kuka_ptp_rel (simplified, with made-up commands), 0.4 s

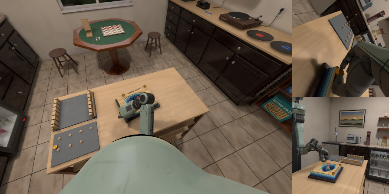R joints 11 6 115 48 -111 -99, 497 73 63, 35 13 -93, -25 97 4, 9, tips 22 35 129, 24 75 131, 8 52 90, -13 49 79. Torso joints 625. Base. Camera 102 -11 796, 59 -9 -80, -15 -99 0

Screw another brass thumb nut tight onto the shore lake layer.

PTP_REL {A1 -1.53, A2 -5.90, A3 7.35, A4 -7.72, A5 11.03, A6 16.39}
GRIP(7.0)
SET_thumb({thumb_x 0.5, thumb_y -1.1, thumb_z 0.4})
